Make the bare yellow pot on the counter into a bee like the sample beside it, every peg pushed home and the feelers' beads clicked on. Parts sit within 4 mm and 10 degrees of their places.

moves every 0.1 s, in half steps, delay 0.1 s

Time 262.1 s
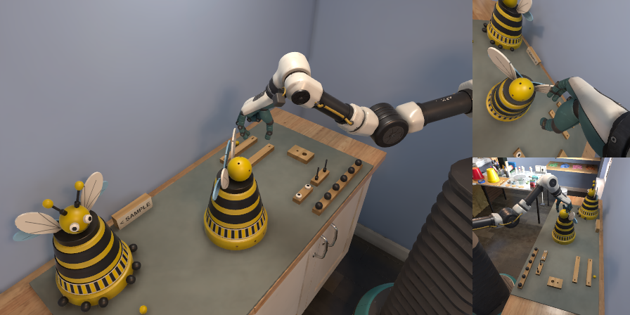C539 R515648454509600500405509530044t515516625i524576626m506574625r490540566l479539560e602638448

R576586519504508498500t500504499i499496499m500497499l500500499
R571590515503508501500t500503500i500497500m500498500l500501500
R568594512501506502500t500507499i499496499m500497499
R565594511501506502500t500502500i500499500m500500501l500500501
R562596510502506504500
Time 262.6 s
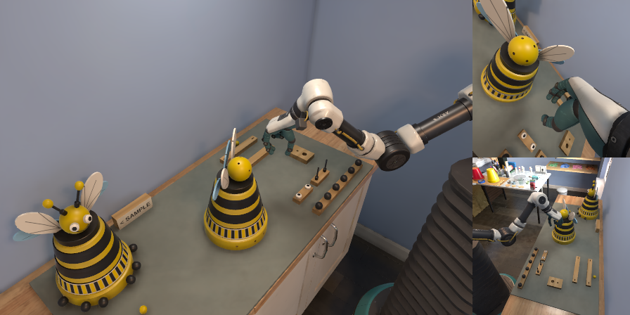C539 R533669459509600501408508537033t515523624i524570625m506570625r490540566l479539559e615666455

R560596509501504506500i500501500
R561600511499504507500
R559598516499504507500
R551592518499504507500
R541582516499504507500
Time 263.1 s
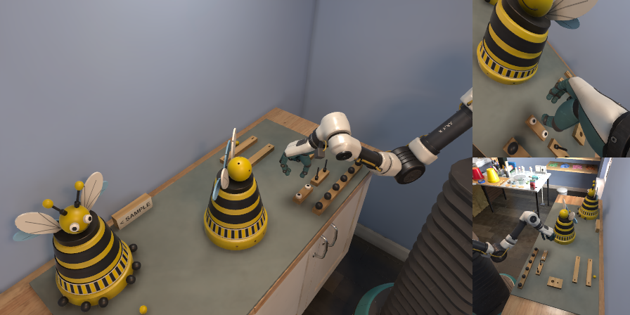C539 R549697463503600501409503542032t515523624i523570625m506570626r490540566l479539560e641689464

R526564512499502507500
R514546507
R505524502
R502508499500502500500
hold
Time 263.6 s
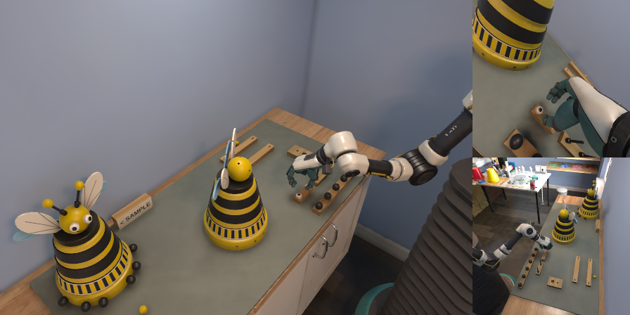C539 R554710466499600500410499543032t515523624i523570625m506570626r490540566l479539560e649692468

hold
hold
hold
hold
R501496497
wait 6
R501514497
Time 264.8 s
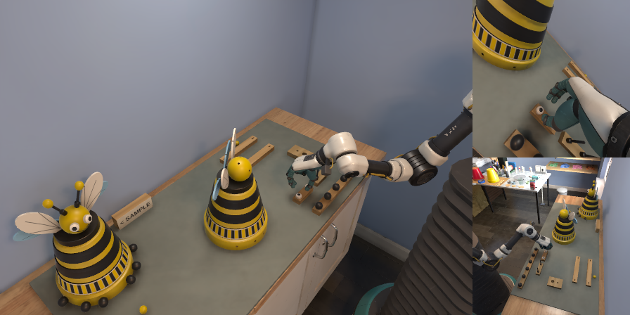C539 R553710466500600500410500543032t515523624i523570625m506570626r490540566l479539560e649692467

R500530496
R501538497
R502532499
R502530499500500500500
R503526496
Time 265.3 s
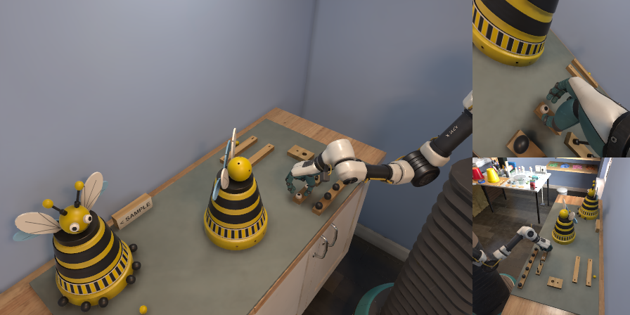C539 R553718465500600500410500543032t515523624i523570625m506570626r490540566l479539560e652693467

R504514498
hold
hold
Rt500505500i500497500m500494499
hold
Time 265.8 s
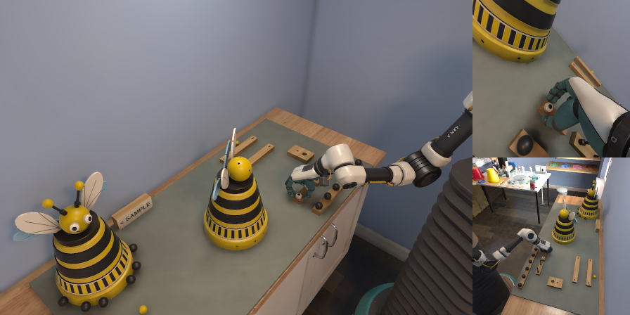C539 R553721465500600500410500543032t515523624i523570625m506570626r490540566l479539560e652694467

Ri500497500m500494499
Rt500504500i500497500m500495500
Rt500504500i500497500m500498500
R501498497i500497500m500501500
Rt500504500i500497500
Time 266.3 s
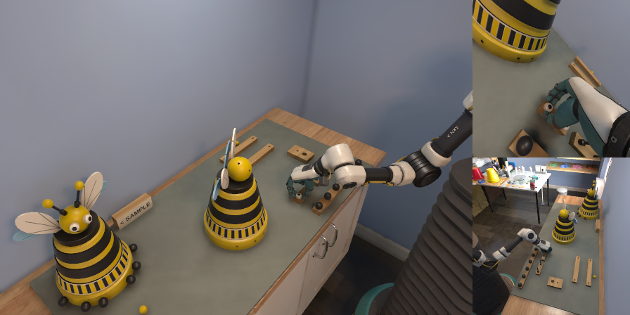C539 R553721465500600500410500543019t515530624i523565625m506564625r490540566l479539560e652694467

Rt500499500i500497500m500501500
Ri500496500
Ri500496500
Ri500496500
Ri500496500
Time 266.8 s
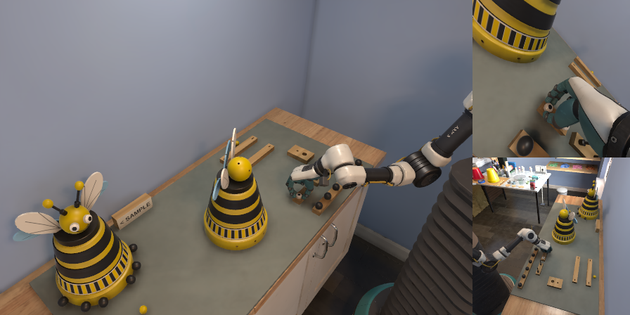C539 R553721465500600500410500543019t515529624i523561625m506565625r490540566l479539560e652694467

Ri500495500
Ri500499500
Rt500507499i500497499m500497499r500500499l500500499
Rt501514497i499495498m500494498r500500497l501500497
Rt502518495i498492497m500492497
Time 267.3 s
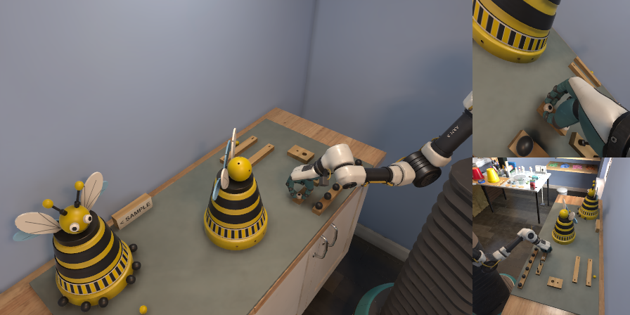C539 R553721465500600500410500543015t515532624i524559626m506563625r490540565l479539559e652694467

Rt502515495i498491497r500500497
Rt502516495i498489496m500493498r500500497l501500497
Rt502515495
Rr500500497
Rr500500497l500500498
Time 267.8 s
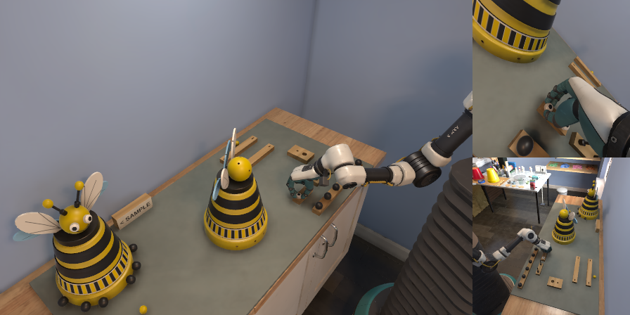C539 R553721465500600500410500543013t515533624i524559625m507562625r491540561l479539555e652694467

R502488499
R502468499r500501498l500500498
R499444498
R499430498504502503500
R496416495505504506500r499501499l500501499
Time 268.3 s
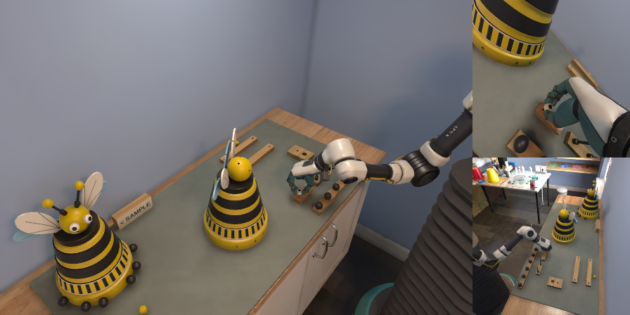C539 R553714465500600500410500543013t515533624i524559625m507562625r491540558l479539553e651693467

R489402490508506512500
R474394483511510519500
R460400477515512526500t503516495r500501499l500501499
R452410470518512529500
R452418463521512530500
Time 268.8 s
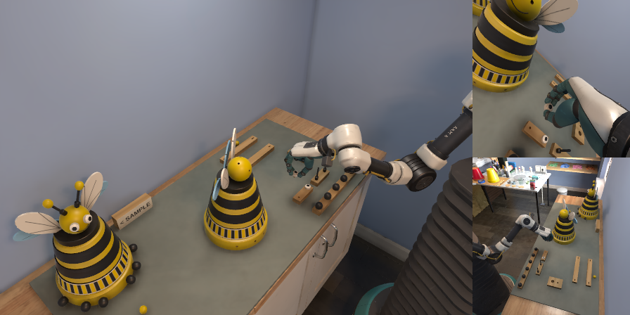C539 R546690462485598510415482549013t515533624i524559625m507562625r490541557l478541552e643689458

R453424458524510531500r500502499l500501499
R454430455524508533500
R458438454525504530500
R462446454527502529500
R466454452528500526500
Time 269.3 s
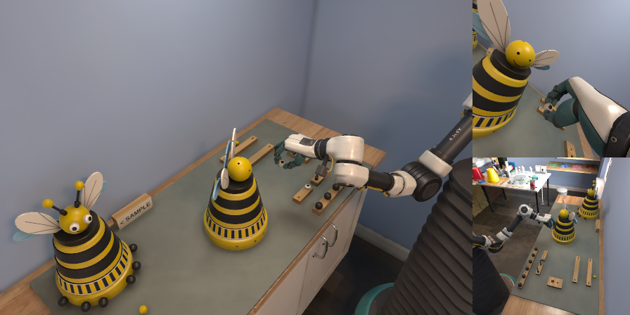C539 R533673452462587532427451548013t515533624i524559625m507561625r490543556l478542550e637683441

R470460450530498526500
R472462451532494525500
R477470451531492523500
R479474452532490520500
R483480455533488518500
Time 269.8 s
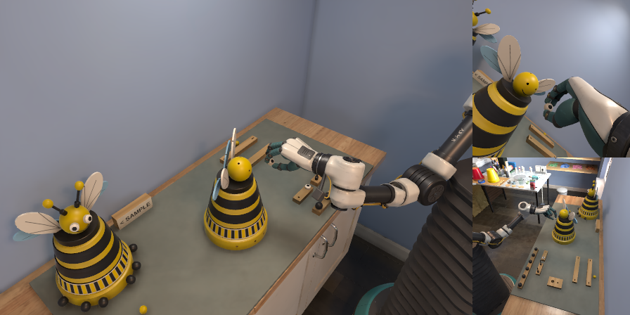C539 R524663440443564552440425526013t515533624i524559625m507561625r490543556l478542550e636680434

R484484457535486517500
R487490459534484515500
R490494460532482511500
R491498458531482510500
R490502465530482508500
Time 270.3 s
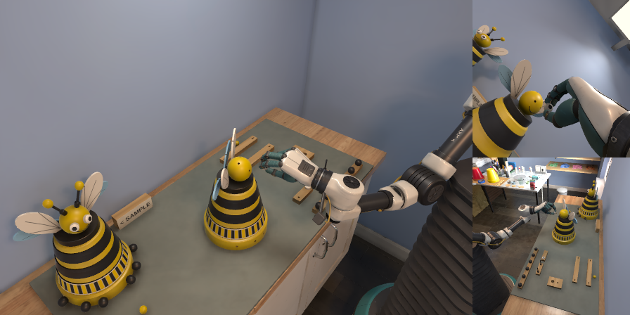C539 R519660431430542558447415497013t515533624i524559625m507561625r490543556l478542550e637681435

R489506477529482506500
R489508490524484504500
R491506500517488503500
R495504503510492502500
hold
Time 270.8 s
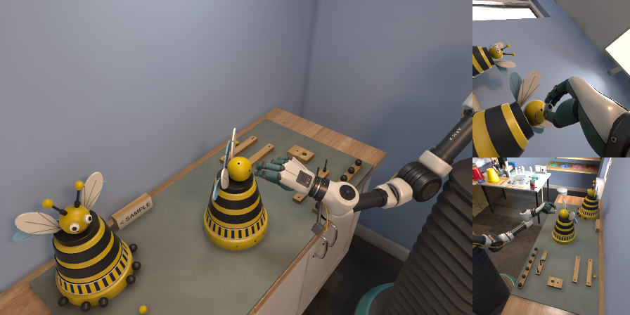C539 R516662427421527556452417472013t515533624i524559625m507561625r490543556l478542550e636683441

hold
hold
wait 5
R501496502
R497496504501500502500
R494496505
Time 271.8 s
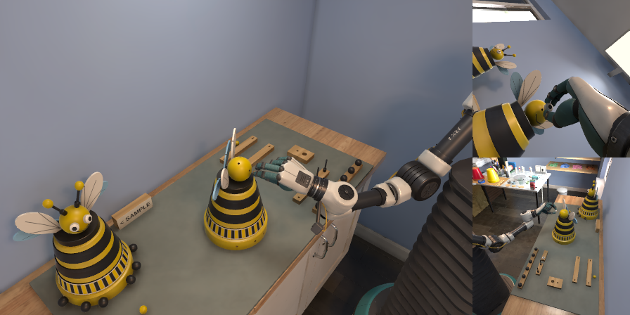C539 R515662427421526556452417472013t515533624i524559625m507561625r490543556l478542550e636683442

R494498505
R494498505
R495498504
R496498502
R498498501
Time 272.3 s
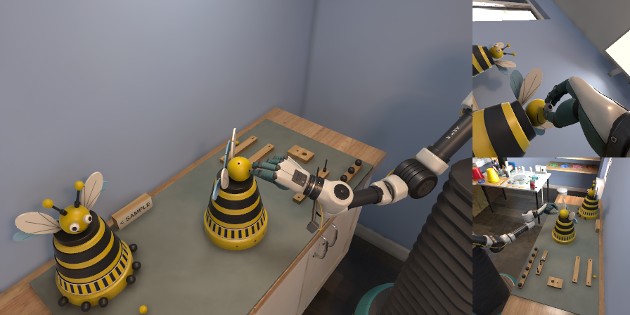C539 R513662429421526556453417472013t515533624i524559625m507561625r490543556l478542550e634682443

R499498503
R499498503m499493497
R497498504
R495498504
R494500505
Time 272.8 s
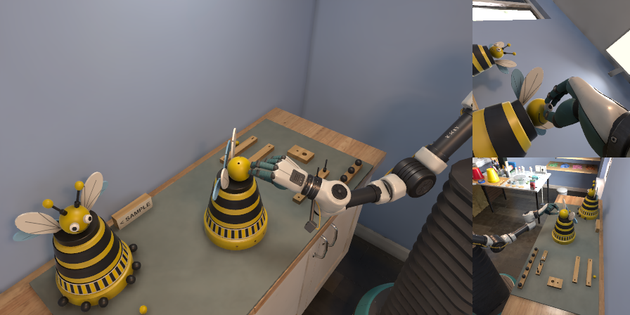C539 R512663430421526556453417472013t515533624i524559625m506561625r490543556l478542550e633681444

R494500505
R495498504
R497498504
hold
R504496498
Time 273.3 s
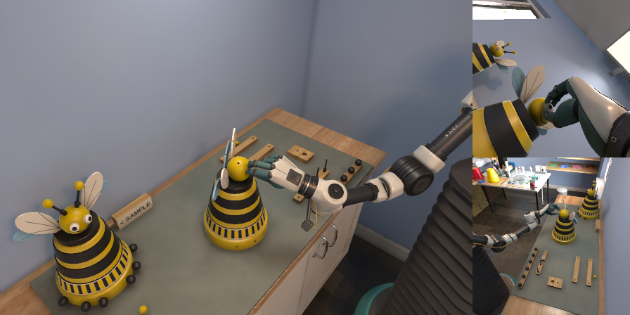C539 R510664431421526556453416472013t515533624i524559625m506561624r490543556l478542550e632681445

hold
hold
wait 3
Rt502514496i498491497m500494498
R502496499t501506498i499496499m500497499
Rt500499500i500501500m500501500
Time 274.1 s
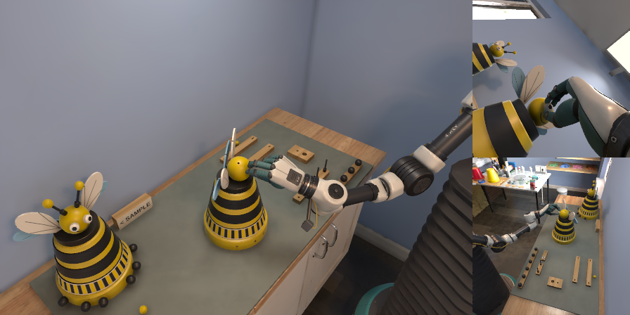C539 R510664431421526556453417472013t515532624i524559625m506561625r490543556l478542550e632681445

Rt500497500i500503500m500503500
Rt500496500i500505500m500505500
hold
Ri500504500m500501500r500499501l500499501
Rm500500501r500499502l501497503
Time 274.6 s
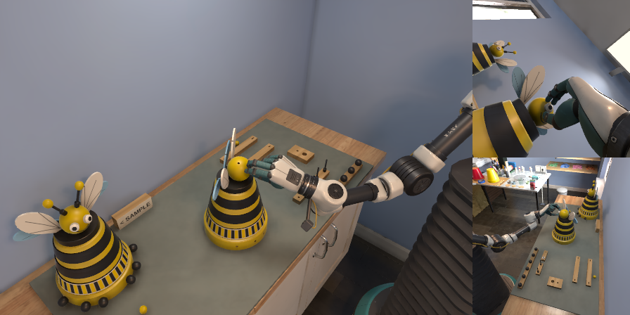C539 R510664431421526556453417472022t515528624i524564626m506566625r490543556l478542550e632681445

Rr500498506l500499504
Rm500501500r500499504l500499503
Rr500498506l501499506
Rr500499505l501499504
Rl501500504
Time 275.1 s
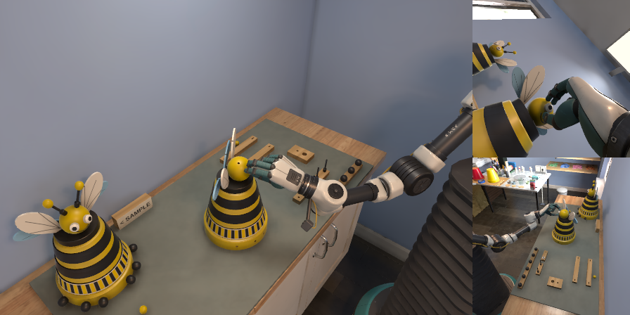C539 R510664431421526556453417472024t515527624i524566626m506566625r490540564l479539558e632681445

R514494491
R528488480r500500501
R536486474
R537486476
R525488483
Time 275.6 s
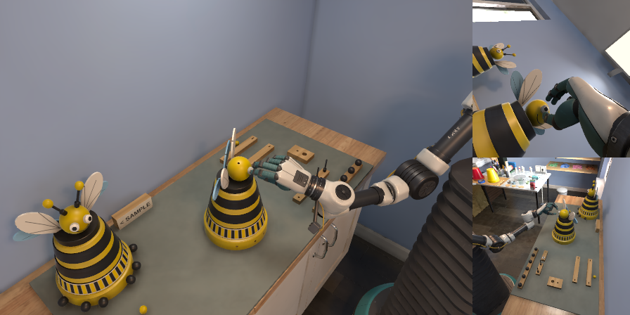C539 R515662427421526556453417472024t515527624i524566626m506566625r490540566l479539559e635682443

hold
R504496498
hold
hold
hold
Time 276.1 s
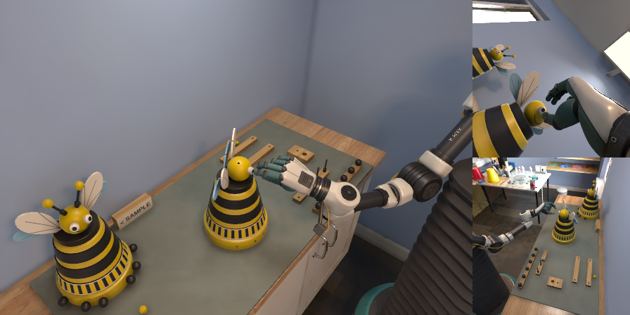C539 R517661426421526556453417472024t515527624i524566626m506566625r490540566l479539559e637683441

R504496498
Rt500497500i500503500m500503500
R504494509496504502500t500496500i500504500m500504500
R509488523490510502500
R507476548484516503500
R506464573477522502500
R507464594472526502500
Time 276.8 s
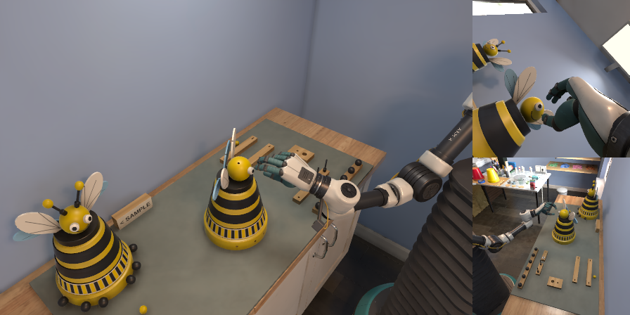C539 R518659433425529559452414482032t515524624i524570626m506570625r490540566l479539559e636683442

R511476601470526501500
R514486600470524501500
R519492591468524498500
R522502583467522496500
R524510577465520492500
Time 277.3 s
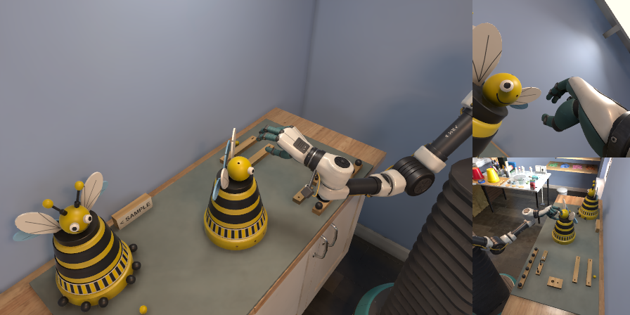C539 R520656456437544564452413513032t515523624i524570626m506570625r490540566l479539559e634683447

R526522569466518490500
R529532561467516487500
R532544553466514485500
R535552545467510482500
R539558539466508481500
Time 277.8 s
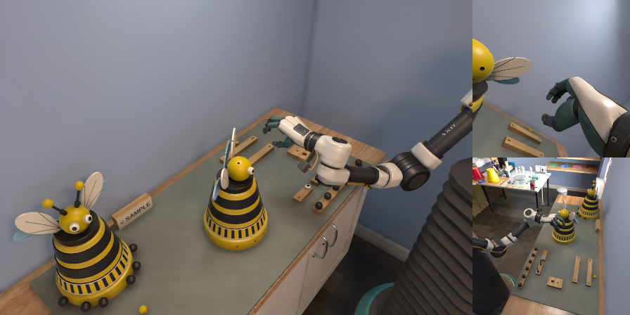C539 R527664473451568555449427544032t515523624i524570626m506570625r490540566l479539559e634684453

R542566533467504478500
R544570523469502477500
R550576516468500475500
R555578509470498474500
R560580505472496474500
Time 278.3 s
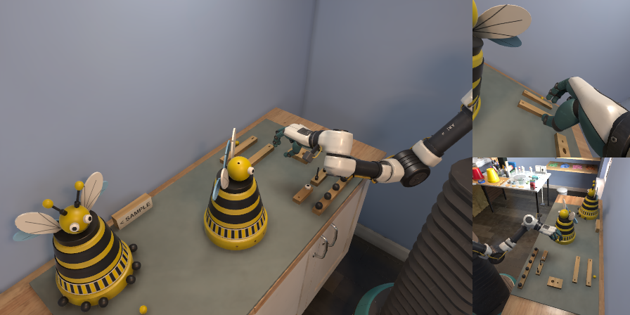C539 R540685480469590531438457565032t515523624i524570626m506570625r490540566l479539559e642689464

R572572499474494473500
R585560493474492473500
R582554490476492474500
R567552488479492475500
R543546488483494479500
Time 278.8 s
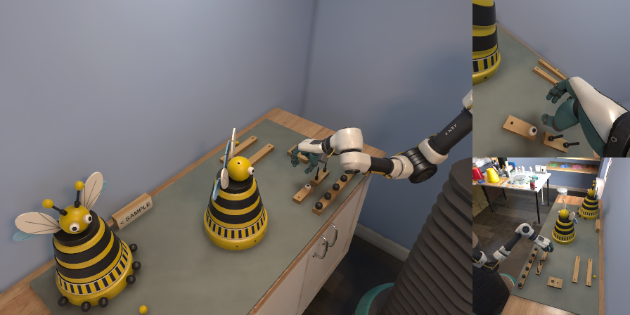C539 R559703478490599508427488567032t515523624i524570626m506570625r490540566l479539559e654693473

R519538493489494485500
R505522496494496492500
hold
R502500499499500498500
hold
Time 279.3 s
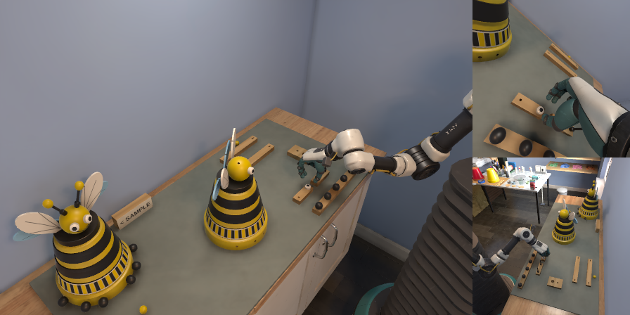C539 R563710477499600500424499565032t515523624i524570626m506570625r490540566l479539559e655694475

hold
hold
R501496497
hold
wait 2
R501514497
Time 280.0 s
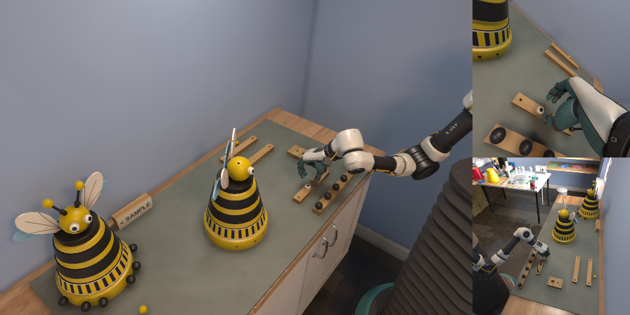C539 R563710477500600500424500565032t515523624i524570626m506570625r490540566l479539559e655693476

R501530497502500499500
R501536497
R501532497
R501528497
R501526497
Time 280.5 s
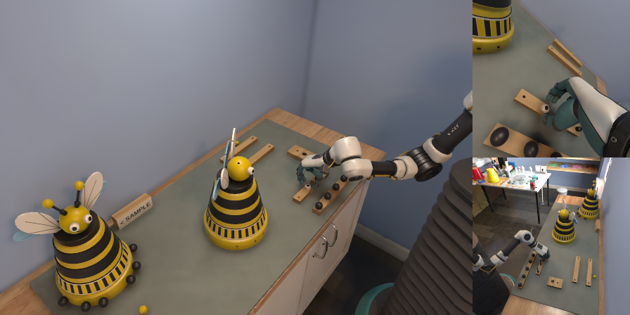C539 R563719477500600500424500565032t515523624i524570626m506570625r490540566l479539559e658694474

R501514497
R502504499
hold
Rt500505500i500494500m500496500
hold
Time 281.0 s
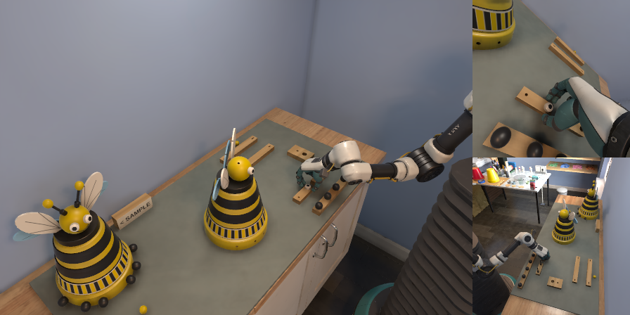C539 R563721477500600500424500565030t515524624i524569626m506570625r490540566l479539559e658695474

Rt500505500i500494500m500496500
Rt500504500i500494500m500496500
Rt500504500i500494500m500496500
Rt500504500i500494500m500496500
R501498497t500504500i500499499m500501500
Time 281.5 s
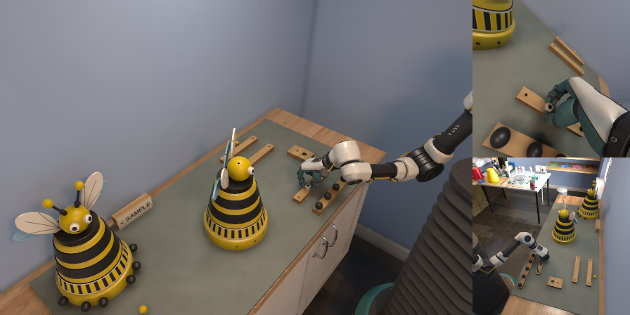C539 R563721477500600500424500565018t515530624i524562626m506564625r490540566l479539559e658695474

Rt500503499i499496498m500498499
Rt501509497i499493497m500495498r500500498l500500498
Rt501515495i498489497m500492497r500500497
Rt501516495i498488497m500491497l501500497
Rr500500497
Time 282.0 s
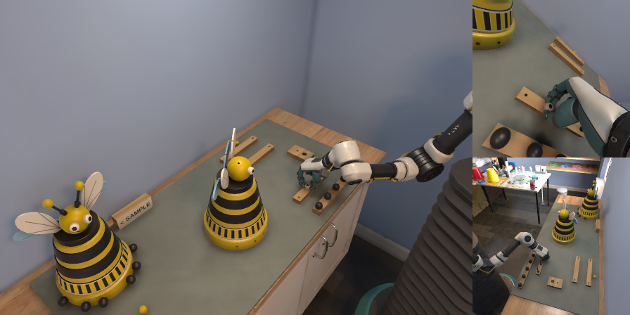C539 R563721477500600501424500565014t515533624i524562626m506562625r490540563l479539557e658695474

Ri498488496m500494498r500500497l501501498
Rl500500498
Rr500500497l500500498
hold
R501486497r500501497l500501498
R501466497
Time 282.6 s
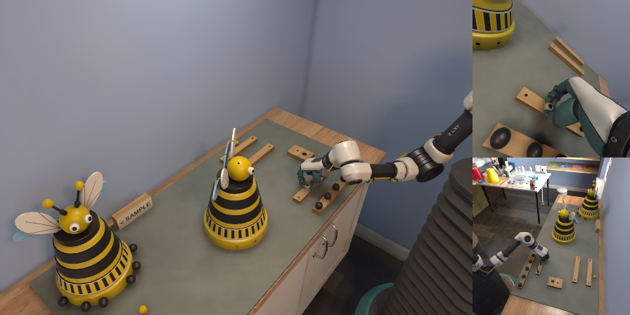C539 R563721477500600500424500565013t515534624i524561626m506562625r491540559l479540554e658695474

R501444497500502504500
R498430496499504512500t502515495r499501499l500501498
R484426490497506521500
R465428481495506531500
R450432475493506537500r500501499
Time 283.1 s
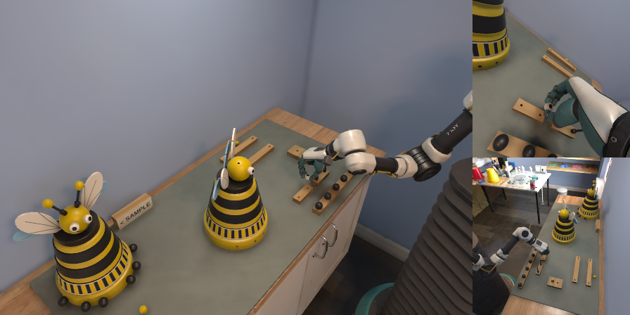C539 R560707475490599499427493567013t514533624i524560626m506562625r490542557l478541551e656694474

R447430472492506539500
R448430474493506541500
R450430475493506541500
R454430478492506539500
R456430477492506539500
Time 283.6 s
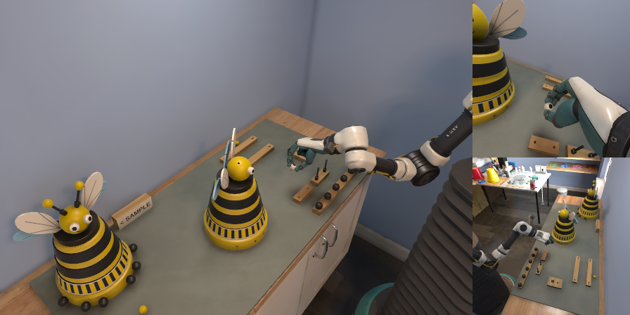C539 R544688469454588494437472573013t514533624i524560626m506562625r490542556l478541551e650693467

R458434476492506539500
R458438476492506539500
R458440473490506540500t503515495r500501499
R462444472490504540500
R464450466490502540500
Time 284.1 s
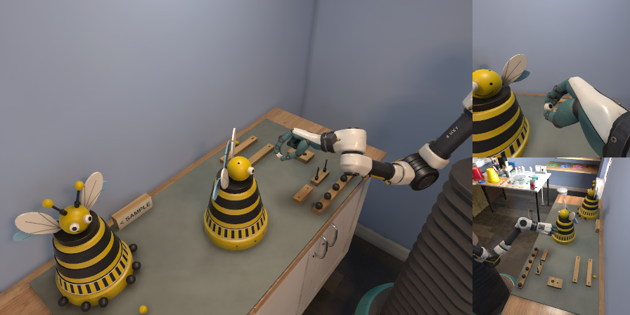C539 R532672463426567491453459578013t515533624i524560626m506562625r490543556l478541551e647691460

R465456464490500540500
R466460456490498540500
R471468449489494538500
R475476443490490534500
R478484444490486529500
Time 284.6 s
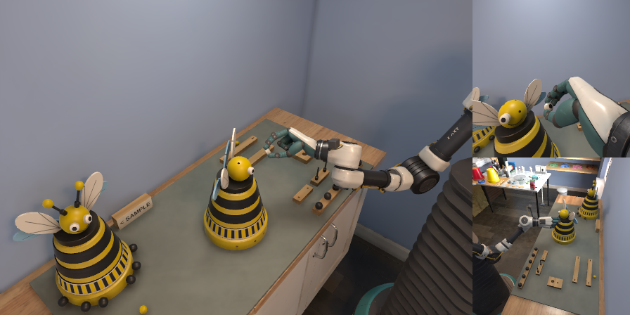C539 R522662451409539485466452581013t515533624i524560626m506562625r490543556l478541551e644690455

R479492452491486524500
R485500467494488516500
R490500483497492508500
R497498495
hold
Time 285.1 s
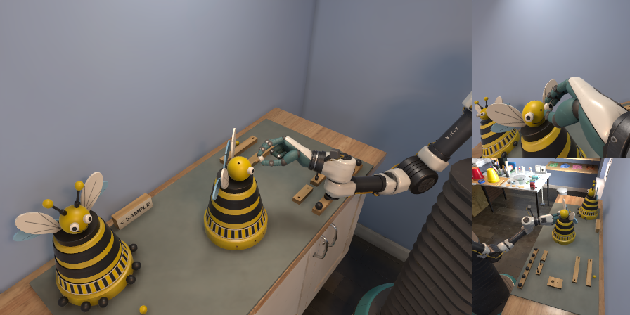C539 R518662443407527476465451580013t515533624i524560626m506562625r490543556l478541551e643689455

hold
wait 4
R501496497
R496498495502502499500t504515495
R493498494501504497500
R492498493503504496500
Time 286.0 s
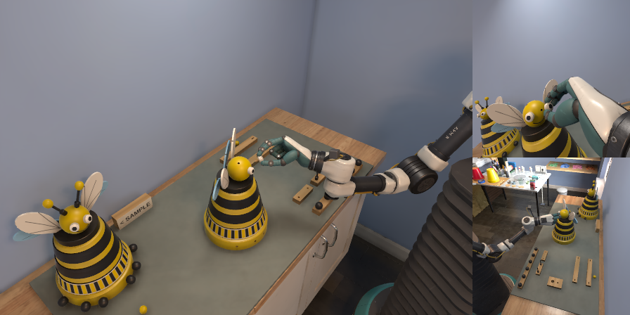C539 R517662443407527476465451580013t516533624i524560626m506562625r490543556l478541551e642689454

R492498493t503513496i499491497m499496498
R493500494501502497500t502510497i499493498m499497499
R496500495
R497498495t500509497
R498498496t499510497m501494498
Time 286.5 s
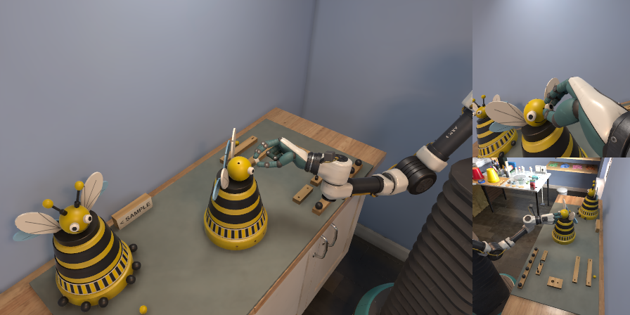C539 R515663442407530478466451580010t518535623i524556625m505564625r490543556l478541551e640687453

R496498497t498507498i499496499m501493498
R496498497t498505498m500495498
R496498495t500505499i499495499m500496499
R496498495t499496503i501499501m500499502r500497510l500498509
Ri501499501
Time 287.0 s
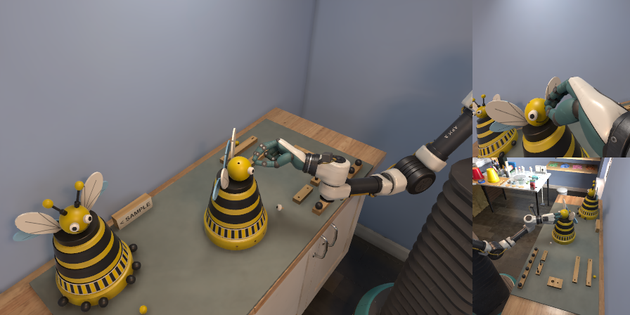C539 R513663442407530478466451580000t516543621i523553624m506555623r490543556l478541551e638686452

Rt499498502i501498501m500499502r500498509
Rt499503500m500496500
Rt500504500m500495500
Rt500502499i499498499m500499499
Rt501508497i498494498m500496498r500500498l501500498
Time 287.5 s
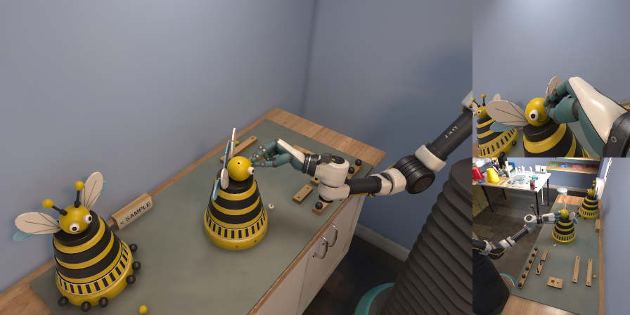C539 R513663441407530478466451580000t515541624i524551626m506553625r490540566l478539560e638686452

Rt502515494i498492496m500493496r500500497
Rt501512496i498494498m500495498l501501497
Rt501502500i500499499m499500500r500500497l501500497
Rm499500500r500500497
Rr500500497l500500498
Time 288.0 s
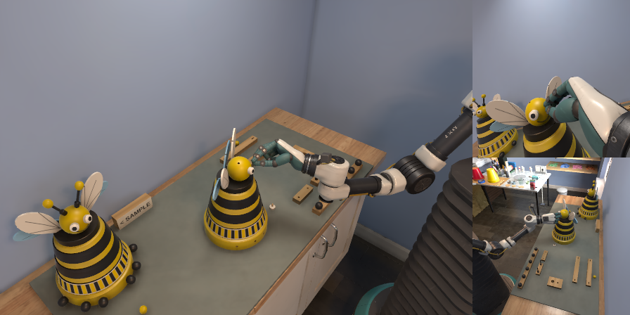C539 R513663441407530478466451580000t515543624i524550625m506551624r490540562l479540556e638686452

Rr500501498
hold
Rr499501500
R506496499
R514492502
R522490505
R525488506
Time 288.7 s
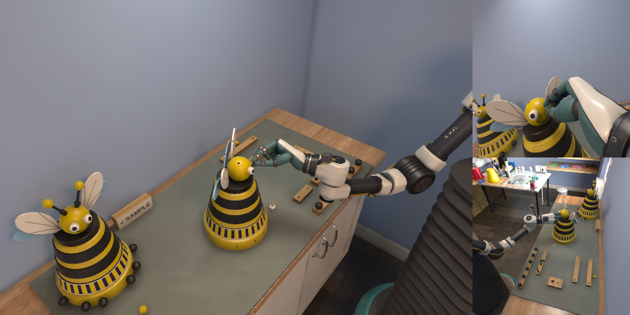C539 R514663442407530478466451580000t515543624i524551625m506552625r490541560l479540555e639687453

R522490505
R514492502
hold
hold
hold
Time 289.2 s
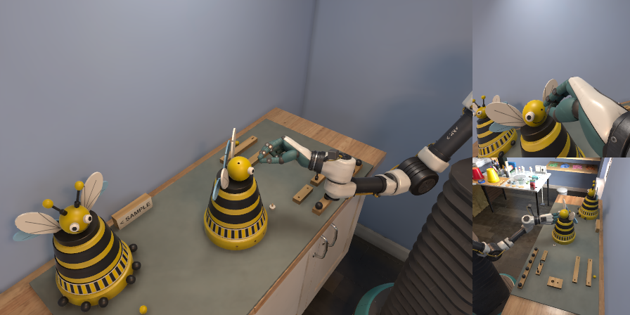C539 R518662443407530478466451580000t515543624i524551625m506552625r490541560l479540555e642688453

Rt501500500i499501501m500499499
Rt500487503i501515504m500493492
Rt499471504i498533504m499487473r500500502l500500501
Rt498457501i493547498m499490460r500499503l500500502
Rt500460498i491538496m500499461r500498503l500499504
Rt501471495m501503479r500499503l501499504
